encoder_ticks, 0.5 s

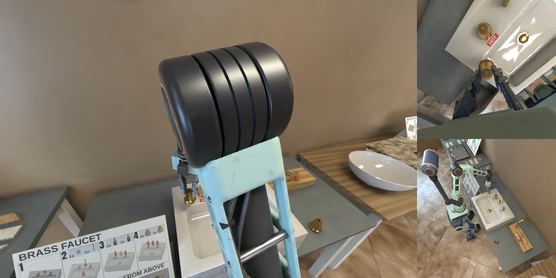R joints -41 15 -38 113 12 56 31, 441 65 268, 0 2 -100, -56 -83 -2, 30. Torso joints 323. Base. Camera 7 110 764, 83 -24 -51, -28 -96 0
1580,2219,1619,3334,2190,2680,2404,30,323,0,0,2048

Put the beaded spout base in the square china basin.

1761,2287,1576,3193,2232,2779,2160,0,323,0,0,2048
